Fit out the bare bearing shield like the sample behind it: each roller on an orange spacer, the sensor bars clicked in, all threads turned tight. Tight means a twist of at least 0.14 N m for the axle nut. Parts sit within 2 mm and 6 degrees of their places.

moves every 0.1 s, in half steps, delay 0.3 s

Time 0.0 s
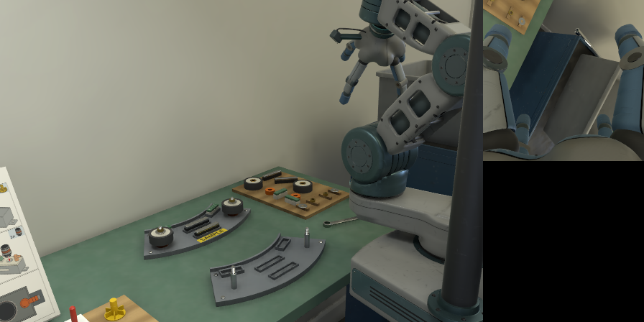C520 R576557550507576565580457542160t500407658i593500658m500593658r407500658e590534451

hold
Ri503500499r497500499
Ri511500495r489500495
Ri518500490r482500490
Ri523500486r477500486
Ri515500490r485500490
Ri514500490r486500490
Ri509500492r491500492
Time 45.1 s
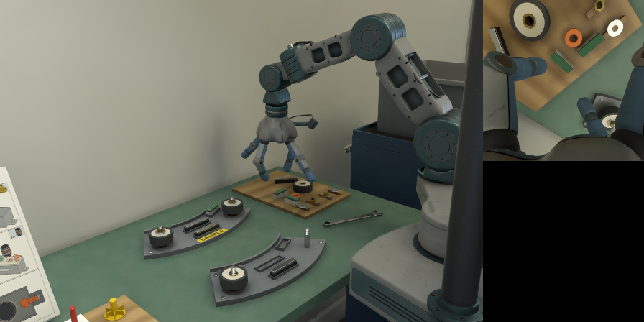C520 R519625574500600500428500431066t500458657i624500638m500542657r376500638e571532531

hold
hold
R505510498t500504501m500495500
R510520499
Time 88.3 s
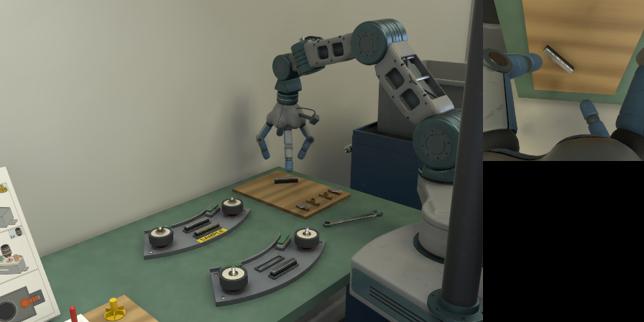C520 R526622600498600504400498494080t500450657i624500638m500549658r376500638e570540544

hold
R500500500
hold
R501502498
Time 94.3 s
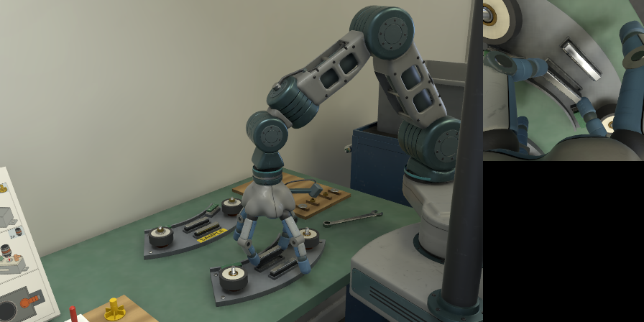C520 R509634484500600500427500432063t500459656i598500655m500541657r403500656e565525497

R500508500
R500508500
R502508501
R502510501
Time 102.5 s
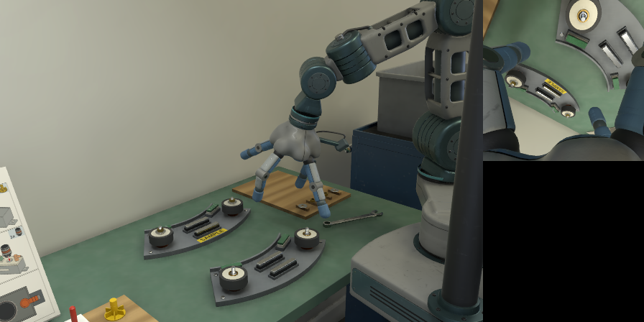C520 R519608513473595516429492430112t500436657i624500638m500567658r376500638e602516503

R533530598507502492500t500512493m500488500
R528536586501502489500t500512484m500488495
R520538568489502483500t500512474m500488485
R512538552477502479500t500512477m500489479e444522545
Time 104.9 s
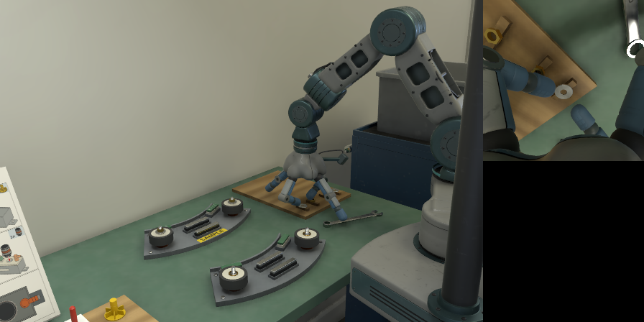C520 R535643553498600503428500431033t500474628i625500638m500526628r376500638e580528523

hold
hold
Rt500505500m500495500
hold
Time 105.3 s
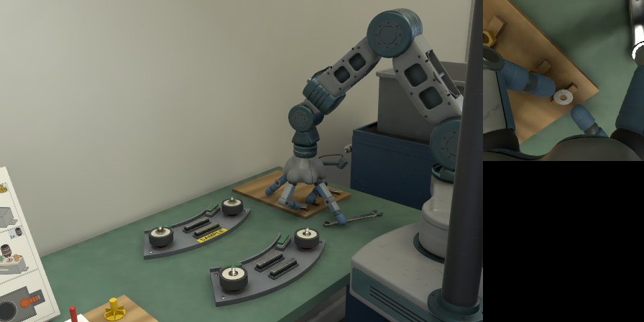C520 R535645553498600503428500431033t500474628i625500638m500526628r376500638e579528523

Rt500505500m500495500
Rt500505500m500495500
Rt500505500m500495500
Rt500505500m500495500
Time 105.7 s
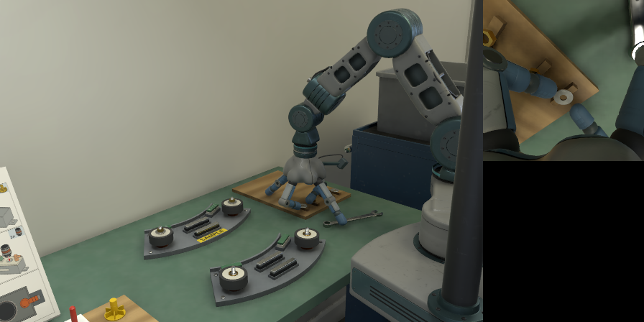C520 R535644553498600503428500431025t500479628i625500638m500522628r376500638e579528523

Rt500505500m500495500
Rt500501500m500497500
Rt500501498i498500502m500497497r501500501
Rt500502497i493500506m500496495r505500505
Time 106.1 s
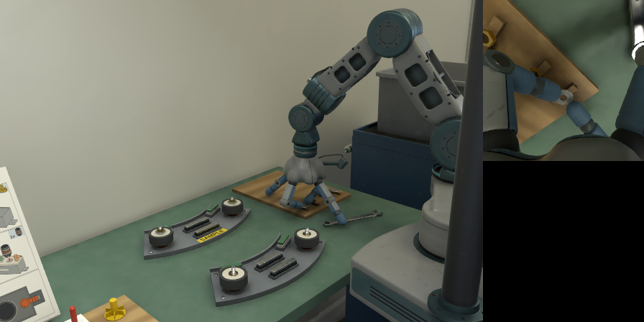C520 R535644553498600503428500431015t500484628i625500638m500518628r376500638e580528523

R500490500r507500506
R500470500t500503498i493500506m500495496r507500506
R499440497i493500505r507500505
R496412491498500499500i493500505r507500505
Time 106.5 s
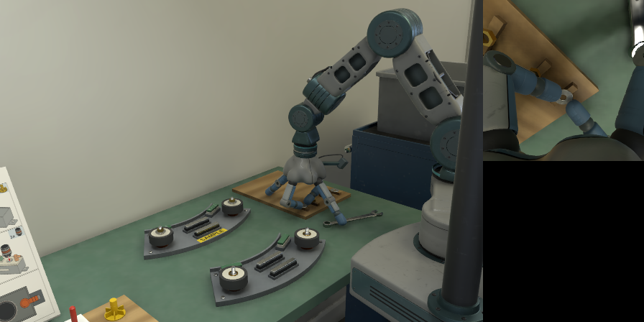C520 R535644553498600503428500431015t500484628i621500641m500517628r378500640e580528523

R488400473506500506500i493500505r507500505
R475408445523498517500i493500505r507500505
R468424421531496526500i493500505r507500504
R460440410526496528500
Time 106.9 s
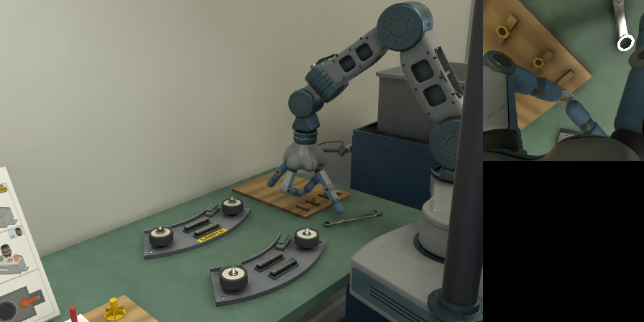C520 R534630552497600503428500431015t500484628i613500647m500517628r387500647e588522516

R454456404514494521500
R450468400500494512500i500500499r504500502
R447476393494494506500
R446484391491492504500
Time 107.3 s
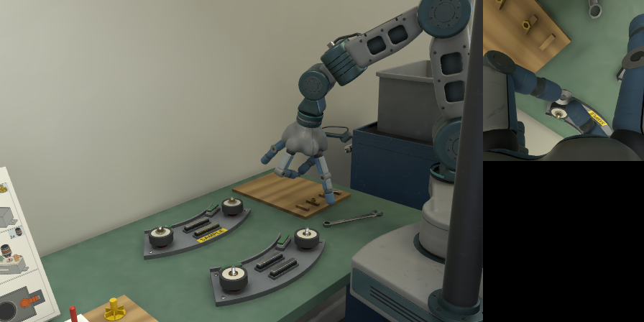C520 R526615536479596521429500429015t500484628i606500652m500517628r394500652e600516504

R446492391491492504500i497500502e467506489
R446498391490492506500
R448504390488492505500
R446512391489492503500
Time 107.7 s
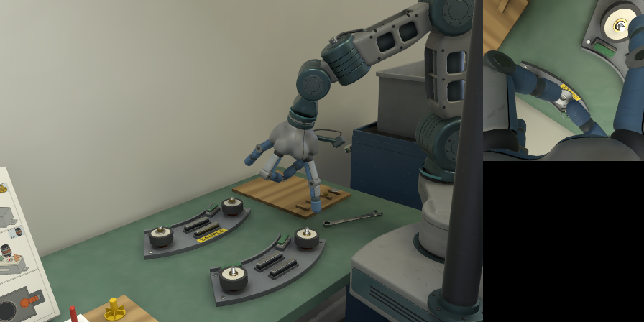C520 R515610513473595517433494426015t500484628i606500651m500517628r397500653e596516503

R445522392490494501500
R446530393490494501500
R451540402491494488500
R455548416489494462500
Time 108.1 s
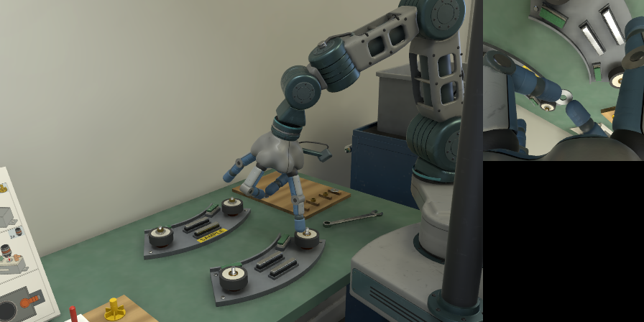C520 R503612489470595509437487423015t500484628i603500654m500517628r398500653e583518499

R459556432492496452500
R469562453495496463500
R484556471497498480500
R496542486
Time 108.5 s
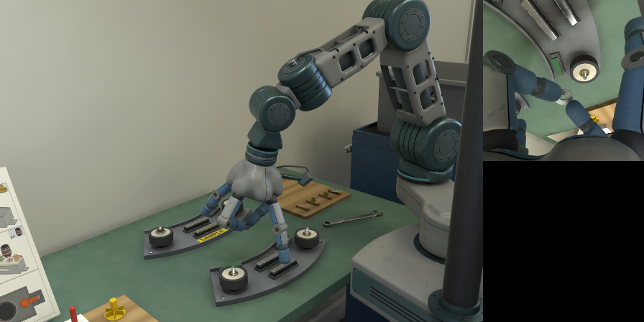C520 R494621469487599501438493422015t500484628i603500654m500517628r398500653e559525491

R498526495
R500512500
hold
hold
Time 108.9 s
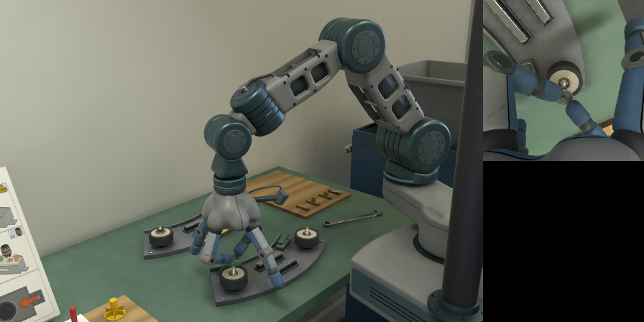C520 R491632464500600500438500421015t500484628i603500654m500517628r398500653e548530487

hold
hold
R500502500501500498500
R500504500
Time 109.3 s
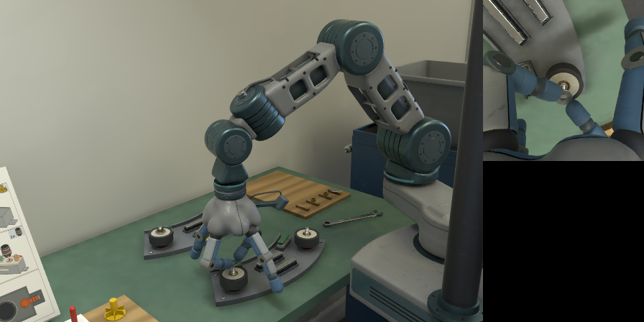C520 R491632464500600500438500421015t500484628i603500654m500517628r398500653e548530487

R500508500
R500510500
R500512500
R500510500e503512499
R500510500e504512500
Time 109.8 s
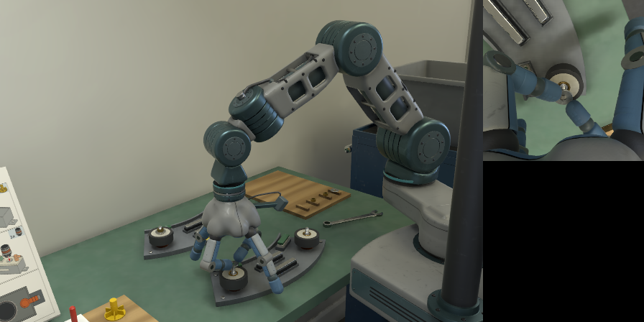C520 R491634464501600500438500421015t500484628i603500654m500517628r398500653e547531487

R502512501e498506499
R500512500
R500510500
hold
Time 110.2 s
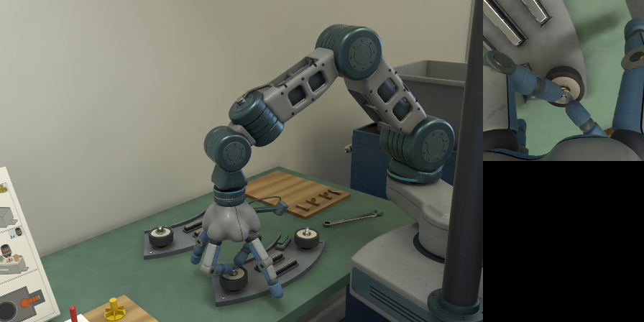C520 R491636464500600500438500421015t500484628i603500654m500517628r398500653e547533487

R500502500
hold
hold
Rt500502499m500498499
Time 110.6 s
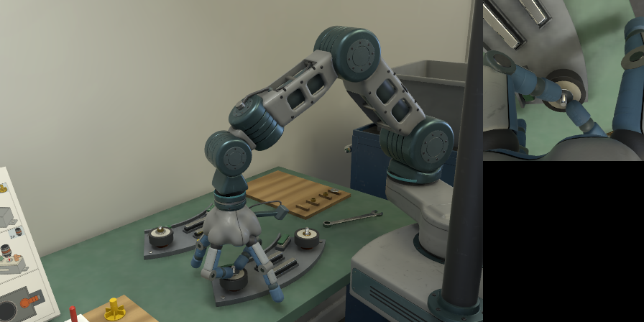C520 R491637464501600500438500421015t500484628i603500654m500517628r398500653e547533487

R500500500t500500501m500499500
Rt500498500m500502500
Rt500495500m500505500
Rt500490499i506500496m500510499r494500497
Ri513500491m500507499r487500492
Rt500495499i514500490r486500491
Ri513500491r486500490
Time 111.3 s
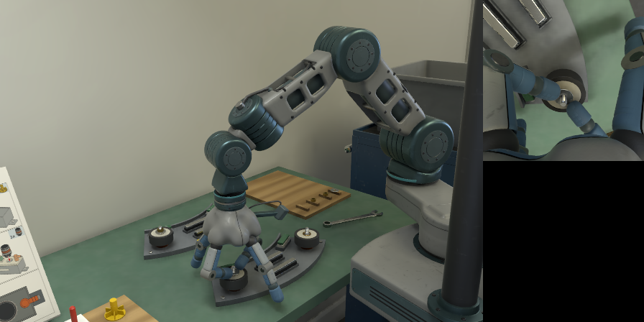C520 R491638464501600500438500421024t500479628i604500653m500522628r397500653e547533487

R500488500i509500493r490500492
R500470500i507500494r493500494
R503446504501500503500r496500496
R508424511501500507500
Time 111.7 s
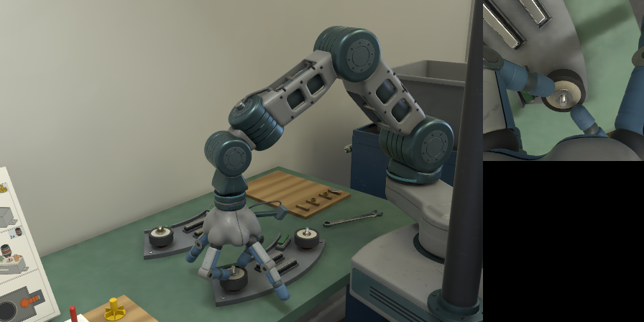C520 R491637464501600500438500421033t500474627i620500642m500526627r380500642e547533487

R522418530501500523500
R540426560504502543500i501500499r499500499
R556440585507504545500
R562454595511504531500
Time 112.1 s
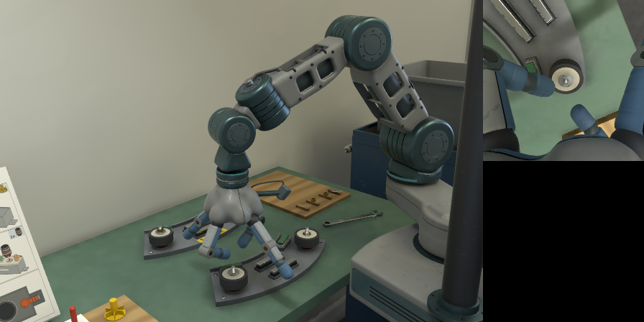C520 R492623466493600500438496421033t500474627i623500639m500526627r377500639e558526490

R558468598511504513500
R556476601511506501500
R560482603510506494500
R560488603510506494500
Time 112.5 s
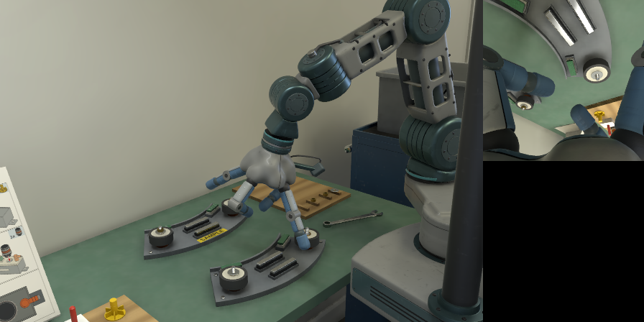C520 R504612486469595507439486422033t500474627i624500639m500526627r376500638e586518499

R560490603510506494500
R560494603510506494500
R560496603509506491500
R559500605509506491500
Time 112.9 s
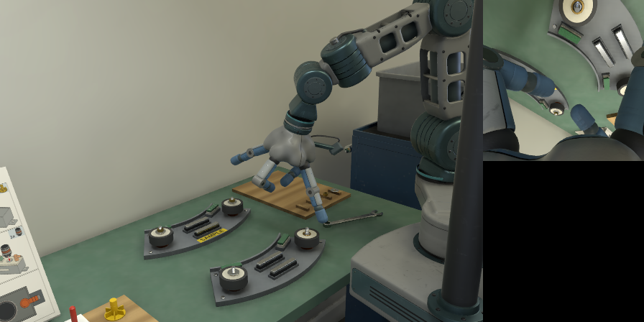C520 R517609508472595515435493424033t500474627i624500638m500526627r376500638e600516503

R559502605510506494500
R560506603510506494500
R560510603508506493500
R560514603507508492500
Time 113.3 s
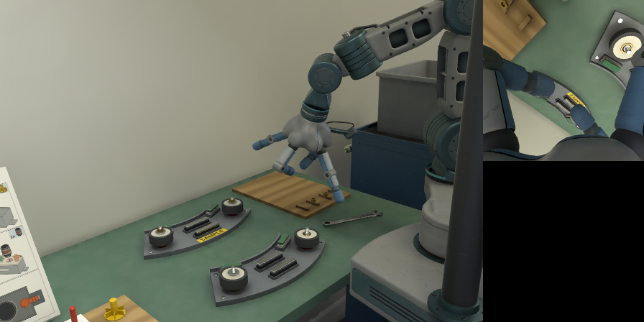C520 R530609530477595522432501426033t500474627i624500638m500526627r376500638e608516503

R560518603506506494500
R558522602506506494500
R556530599495506488500
R551536594476504482500e455524569
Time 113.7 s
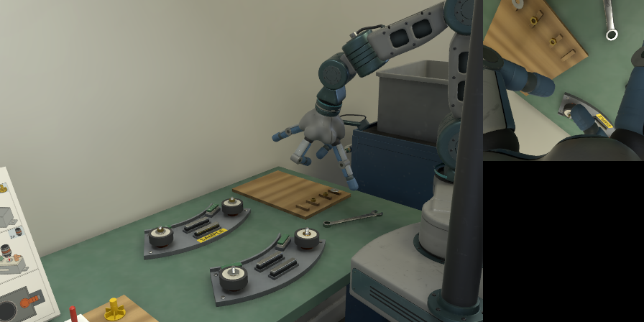C520 R543612552483595526430507429033t500474627i624500638m500526627r376500638e609516504

R542544582465504481500
R534548567464504483500
R520546543474502488500
R509538521487500495500
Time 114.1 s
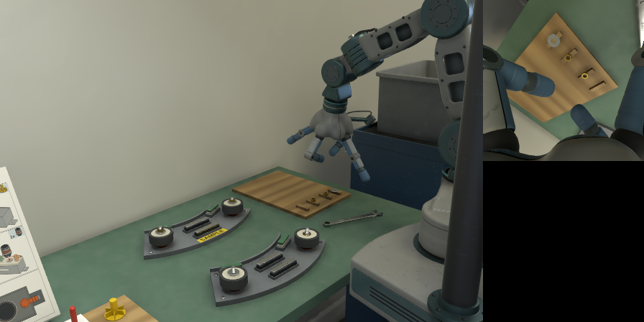C520 R554619572495599513428505431033t500474627i624500638m500526627r376500638e601520517

R506524506
R502510501
hold
hold
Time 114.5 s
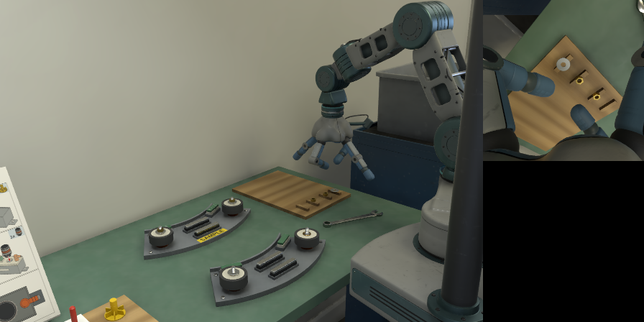C520 R557627577500600499428500430033t500474627i624500638m500526627r376500638e595526528

hold
R503514499
R507530499502500501500
R513546500504502502500
R519554499505502503500
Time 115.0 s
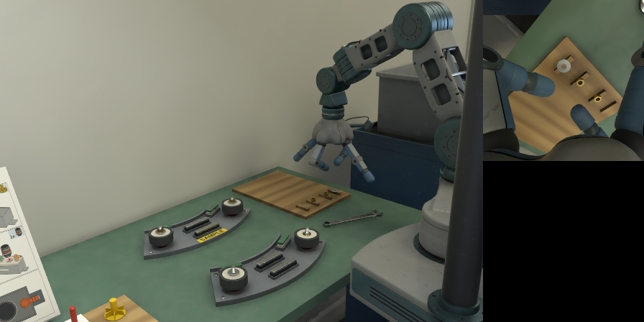C520 R557628577500600500428500431033t500474627i624500638m500526627r376500638e595526528

R513552498
R504544500
R500534500
R500522500
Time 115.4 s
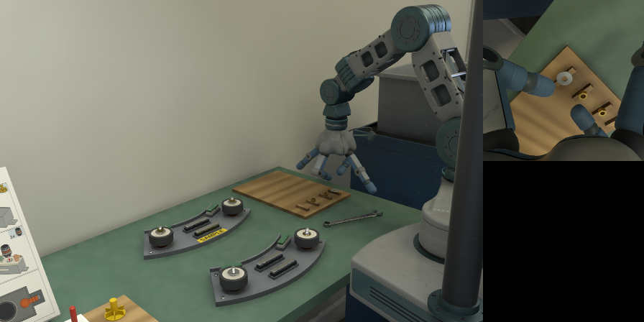C520 R560638577499600502427501431033t500474627i624500638m500526627r376500638e595528530

R500510500
hold
R500500500
hold
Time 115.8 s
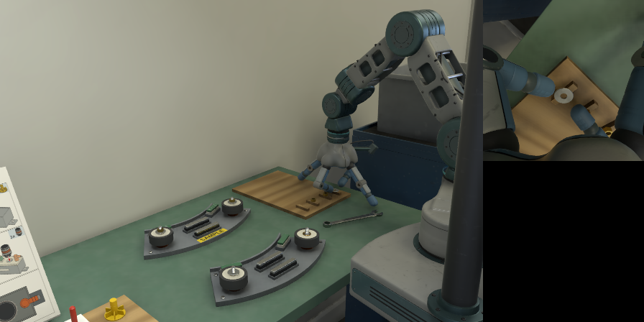C520 R560644577498600502427501431033t500474627i624500638m500526627r376500638e593530533

hold
Rt500505500m500495500
hold
Rt500505500
